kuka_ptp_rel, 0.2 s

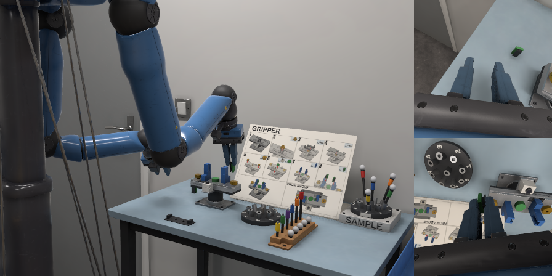R joints -17 15 103 -1 -104 -16, 543 -74 192, 24 7 -97, -53 84 -8, 11. L joints -19 -12 106 -42 -67 -118, 482 223 108, 62 44 -65, 58 -81 0, 31. Torso joints 817. Base. Camera -533 -1157 549, 65 73 -18, 75 -66 1

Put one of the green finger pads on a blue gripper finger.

R: PTP_REL {A1 -4.73, A2 4.87, A3 -5.07, A4 0.59, A5 1.31, A6 12.10}
R: GRIP(0.4)
